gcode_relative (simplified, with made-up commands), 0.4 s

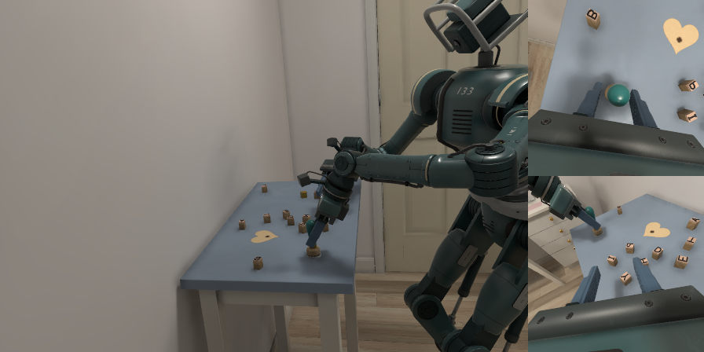R 478 -40 87, 57 68 -45, 77 -64 -1, 55. L 579 175 51, 46 -15 -88, -32 -95 -1, 46. Base. Camera 770 1172 503, -8 -96 -27, -99 12 -10

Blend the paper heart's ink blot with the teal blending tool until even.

T2 G91 G1 X-1.9 Y0.4 Z-7.3 A-3.5 B-9.7 C0.2 S45.8
